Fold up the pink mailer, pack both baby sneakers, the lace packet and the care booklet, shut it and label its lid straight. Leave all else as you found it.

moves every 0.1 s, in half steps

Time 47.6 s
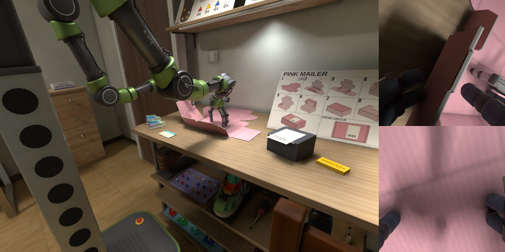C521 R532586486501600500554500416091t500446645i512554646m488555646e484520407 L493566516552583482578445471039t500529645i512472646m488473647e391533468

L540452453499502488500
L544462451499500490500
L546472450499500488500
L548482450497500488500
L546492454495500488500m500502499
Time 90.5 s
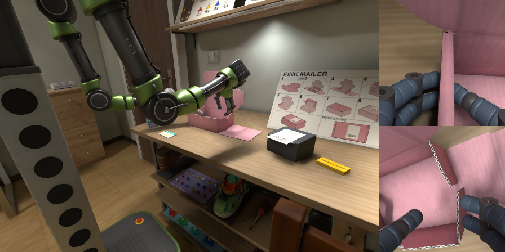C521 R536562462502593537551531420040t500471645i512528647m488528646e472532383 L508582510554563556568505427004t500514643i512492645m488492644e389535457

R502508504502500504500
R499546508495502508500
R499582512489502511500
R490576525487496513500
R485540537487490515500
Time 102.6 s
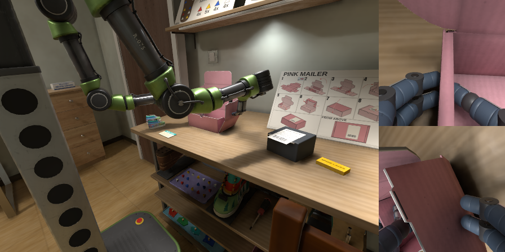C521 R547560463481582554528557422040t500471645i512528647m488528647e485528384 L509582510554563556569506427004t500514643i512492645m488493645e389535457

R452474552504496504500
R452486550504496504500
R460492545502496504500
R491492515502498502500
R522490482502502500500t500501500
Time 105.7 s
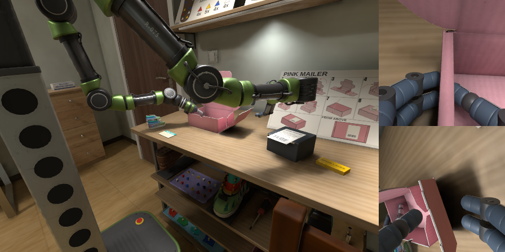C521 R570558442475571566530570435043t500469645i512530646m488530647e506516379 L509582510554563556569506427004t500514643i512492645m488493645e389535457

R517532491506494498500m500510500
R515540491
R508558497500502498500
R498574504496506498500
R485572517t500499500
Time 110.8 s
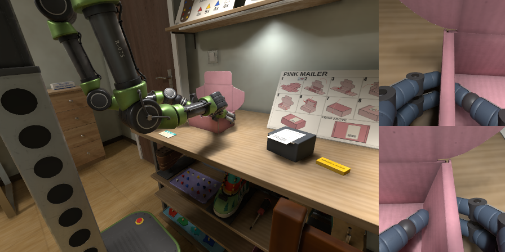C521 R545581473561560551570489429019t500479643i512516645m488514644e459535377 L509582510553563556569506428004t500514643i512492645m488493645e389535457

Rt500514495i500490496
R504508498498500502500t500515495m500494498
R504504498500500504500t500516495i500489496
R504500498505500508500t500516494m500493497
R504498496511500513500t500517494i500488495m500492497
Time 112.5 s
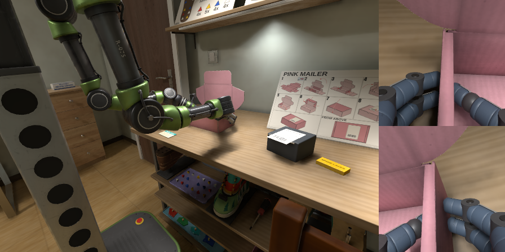C521 R546580472551561561569513429004t500489642i512509644m488511644e461535377 L509582510554563555568505427004t500514643i512492645m488493645e389535457

R498500504494500494500t500515493i500486494m500484493
R498504506487500487500t500513494i500488494m500486494
R498510506483500485500t500511495i500489495m500487495
R500516506483498485500t500510496i500489495m500488495
R502522506487498487500t500509497m500489496
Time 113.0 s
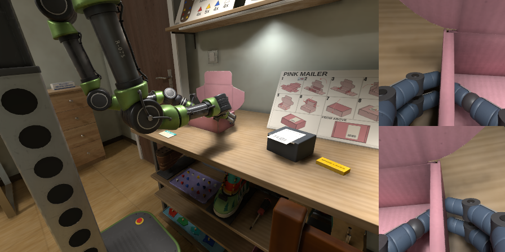C521 R546581472557561555570500429004t500489642i512510645m488510644e460535377 L509582510554563556569506428004t500514643i512492645m488493645e389535457

R502528506489500491500t500508497i500489495m500490496
R504534506491500493500m500491496
R504538504t500509496i500492497m500494498
R504540504
R504538504498502498500
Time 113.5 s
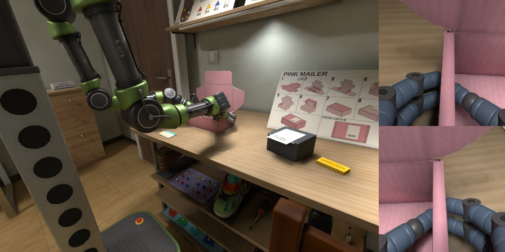C521 R546581472558562553571494429004t500488642i512510644m488509644e461535378 L509582510554563556569506428004t500514643i512492645m488493645e390534457

hold
hold
hold
R502516504502502498500t500505498i500496499m500497499 L498514500504500498500t500494498i500504498m500504498
R502498500500500498500t500500499i500499500m500499500 L498496498500500500500t500501500i500501500m500501500
R500482498502500498500t500499500i500501500m500501500 L496480496t500501500i500498500m500498500
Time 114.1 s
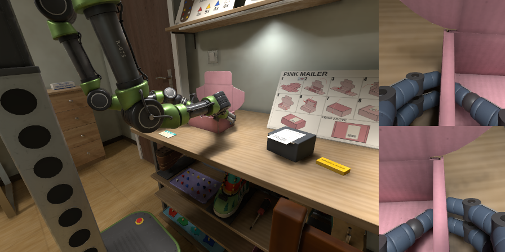C521 R546582472557564552571494430006t500487642i512511645m488510644e460535378 L509581510553565555568505427005t500515643i512492645m488493645e389535457

R494464496t500497500i500503500m500503500 L493462493t500503500i500497500m500497500
R485432489t500497500i500504500m500504500 L485432487t500503500i500496500m500496500
R476408478t500491501i500511500m500511500 L476408480t500509500i500488500m500488500
R475394462t500485502i500516501m500516501 L462392477t500516501i500481501m500481501
R480396454t500487502i500514501m500515502 L453396480t500512502m500483501
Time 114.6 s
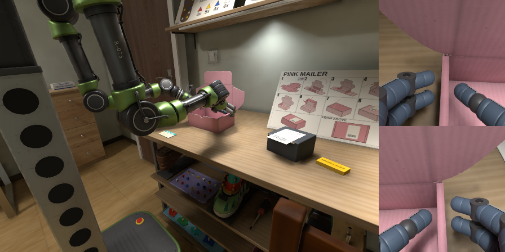C521 R543567469558563552571494429025t500478644i512521645m488519645e456535374 L505566507554563556569505428026t500525644i512481646m488482645e384535455

R487430465t500491502i500509501m500510502 L463430487m500488501
R493466483i500505501m500506501
Rt500498501 Li500498500
hold
Rt500499500 Li500499500
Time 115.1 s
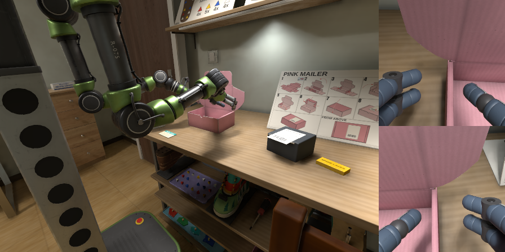C521 R542558465558563552571494429044t500469646i512530647m488530646e454536372 L501558506553564556569506428044t500532646i512470646m488470646e381536453

hold
hold
R498498498
R496496496
hold
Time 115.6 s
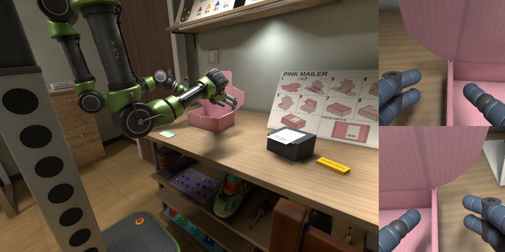C521 R542557465558563552571494429045t500468646i512530647m488530646e454536372 L501558506553563556569506428044t500532646i512470646m488470646e380536453

R496498496 L498498500
hold
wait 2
Lt500501501i500498501m500498501
Lt500510503i500490503m500490503
Lt500522503i500478503m500478503
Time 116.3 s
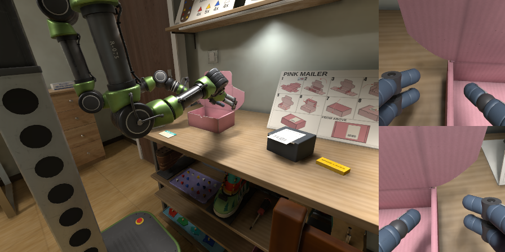C521 R542557464558563552570494429045t500468646i512530647m488530646e453536372 L501557506553563556569506428049t500534647i512467648m488467648e381536453

Lt500536501i500465501m500465501
Lt500534497i500466497m500466497
hold
Li500489497m500489497
hold
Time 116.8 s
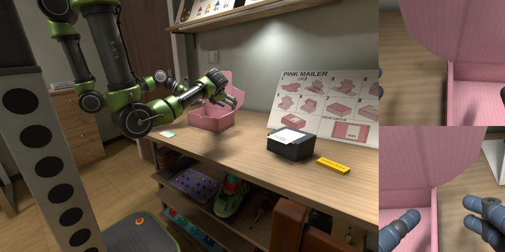C521 R542557464558563552570494429045t500468646i512530647m488530646e453536372 L501557506553563556569506428126t500574646i512428647m488428647e380536453

Lm500498500
R507500487498506504500t500495500i500505500m500505500 L493496491506506504500t500493500i500507500m500507500
R532500456495524514500 L478490470519522516500t500488500i500512500m500512500
R556500426494540524500 L466484453534538525500t500488500i500512500m500511500
R574500406494552530500 L458482448544548532500t500489500i500511500m500511500
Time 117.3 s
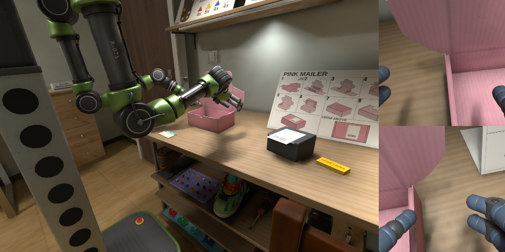C521 R548558456559569541559498419054t500464646i512534647m488535646e454536372 L497556501556561556556522420107t500563646i512439647m488438647e378536452

R579500396493558532500 L459482457550552532500t500489500i500511500m500511500
R579498394493560532500i500501500 L461484465552552530500t500489500i500511500m500511500
R577496392496562530500 L464486471554552528500t500489500i500511500m500511500
R575496390498562528500 L468488475554550526500t500498500i500502500m500502500
R573496387498564528500 L472490478554550524500t500500499i500501500m500501500
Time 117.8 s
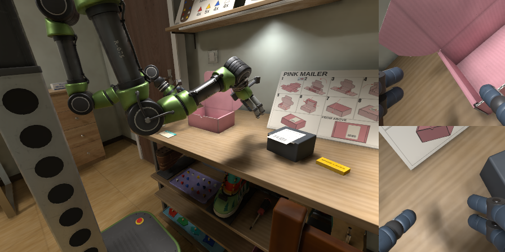C521 R564558433554583515521505402054t500464645i512535647m488535646e461535374 L490553494564553556518560422081t500550646i512451647m488451647e372536450

R571496385500564526500 L476492476554552524500t500498500i500502500m500501500
R571496385500564524500 L478494476554554524500t500490500i500508500m500507500
R573498385502564522500 L482498476554554522500t500496500i500504500m500504500
R573502385502564522500 L482502474552556522500t500494500i500505500m500505500
R573506385504564520500 L484504473550556522500t500502500i500499500m500500499
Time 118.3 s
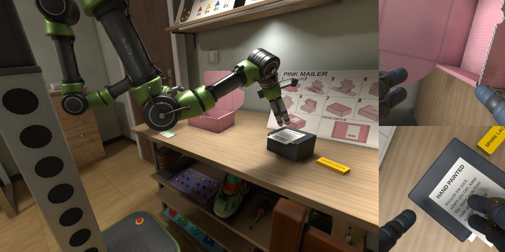C521 R582558405536593492466505406055t500464645i512535647m488535646e474532374 L485552488579543544474588460070t500544646i512456647m488456647e366535449

R575510388505564518500 L484506473550556524500m500499500
R575516390507564519500 L484510471550558524500
R575522392507566517500 L484514471548558524500m500499500
R575528394507566517500 L482520469546560526500
R570532401507562513500 L482522469546560526500
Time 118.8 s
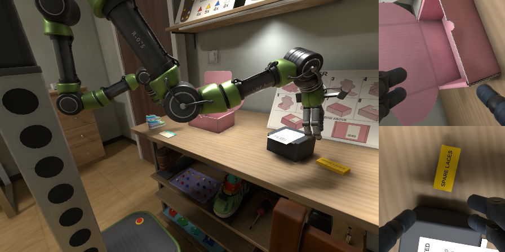C521 R599564380515598485424502435055t500464645i512535647m488535646e490526372 L482555481586546523450586512074t500546646i512455647m488455647e361535448

R561532413509556511500 L480524468544560526500
R546528431507544509500 L478526468544560528500
R525516460504528504500 L474530470542562529500
L472532472542562529500
L470532476540562529500
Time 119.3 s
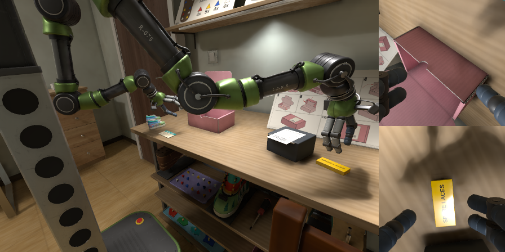C521 R607568369506599486410500456055t500464645i512535647m488535646e501520369 L477562473579561500452562561074t500546646i512455647m488455647e358534448

L470532476538562529500
L468532477538562531500
L468532479538562531500
L467532483537564533500
R498498500 L465530485535564533500
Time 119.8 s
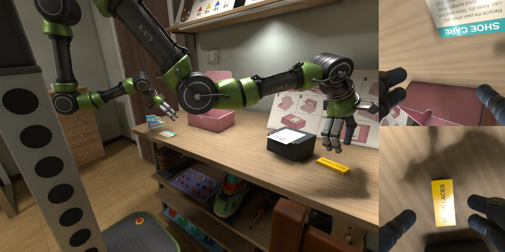C521 R607568369507599486410500456055t500464645i512535647m488535646e501520369 L470570468558580487479530593074t500546646i512455647m488455647e357534449

L467528489533564533500
L467526491533564533500
L470522494532566533500
L472518494532566533500
L476512496530566530500
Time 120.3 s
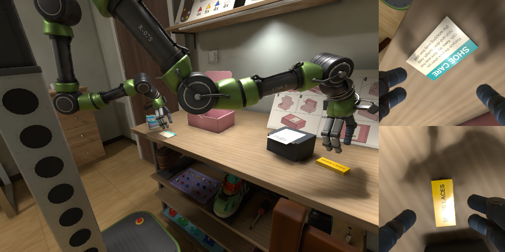C521 R607568369507599486410500456055t500464645i512535647m488535646e501520369 L463575467528595487524506597074t500546646i512455647m488455647e358534450

L480508496530568528500
L486504497528568528500
L494500496526568526500
L500496494520562524500
L505494492515550517500
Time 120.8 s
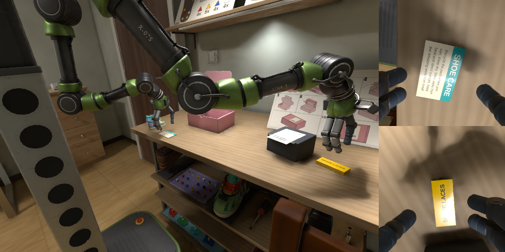C521 R607568369507599486410500456055t500464645i512535647m488535646e501520369 L461576466503600498568499573074t500546646i512455647m488455647e361535451

L502496496509530509500
hold
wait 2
L498498500
hold
hold
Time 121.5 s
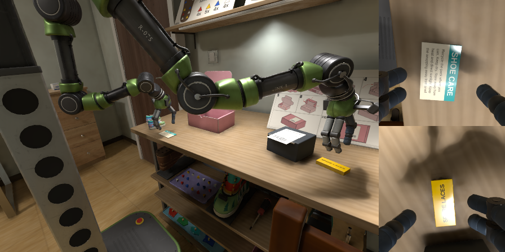C521 R607568369507599486410500456055t500464645i512535647m488535646e501520369 L462576465501600501575499566074t500546646i512455647m488455647e362535451

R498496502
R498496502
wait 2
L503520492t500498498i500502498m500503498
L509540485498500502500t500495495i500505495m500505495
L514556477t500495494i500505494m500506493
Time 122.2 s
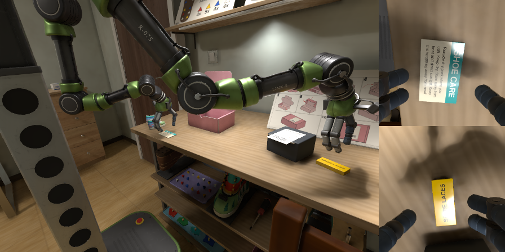C521 R607568369507599486410500456055t500464645i512535647m488535646e501520369 L463580464500600501575499567066t500543643i512459644m488459643e363535451

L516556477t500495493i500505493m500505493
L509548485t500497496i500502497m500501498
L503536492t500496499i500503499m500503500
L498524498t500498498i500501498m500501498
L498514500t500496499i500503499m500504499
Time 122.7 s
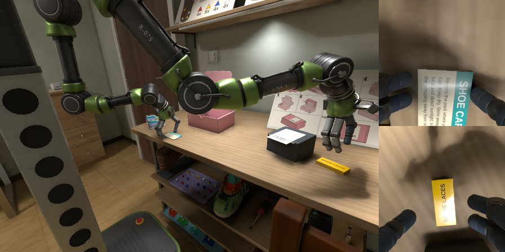C521 R607568369507599486410500456055t500464645i512535647m488535646e501520369 L465589461500600500575500566057t500538637i512463638m488463638e365535452

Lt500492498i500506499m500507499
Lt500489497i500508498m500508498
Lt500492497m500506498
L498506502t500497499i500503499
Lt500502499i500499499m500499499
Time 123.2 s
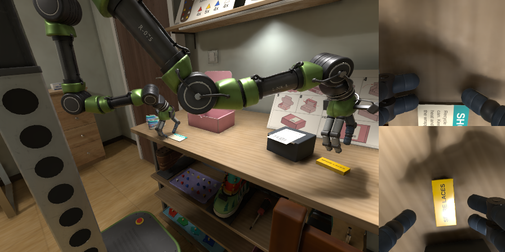C521 R607568369507599486410500456055t500464645i512535647m488535646e501520369 L465589461500600500575500566040t500528634i512470636m488470636e365535452

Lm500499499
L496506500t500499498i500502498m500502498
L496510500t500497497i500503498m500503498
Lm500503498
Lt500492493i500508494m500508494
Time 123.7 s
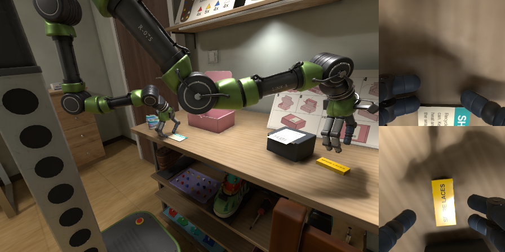C521 R607568369507599486410500456055t500464645i512535647m488535646e501520369 L465590461500600500575500567036t500526631i512472633m488472633e365535452

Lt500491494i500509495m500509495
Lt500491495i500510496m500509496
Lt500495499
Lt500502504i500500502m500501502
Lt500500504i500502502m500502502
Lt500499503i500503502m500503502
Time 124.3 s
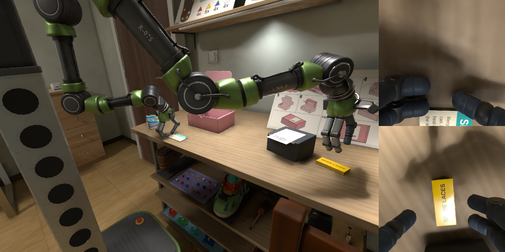C521 R607568369507599486410500456055t500464645i512535647m488535646e501520369 L465591461500600500575500566020t500519628i512481630m488481630e365535452

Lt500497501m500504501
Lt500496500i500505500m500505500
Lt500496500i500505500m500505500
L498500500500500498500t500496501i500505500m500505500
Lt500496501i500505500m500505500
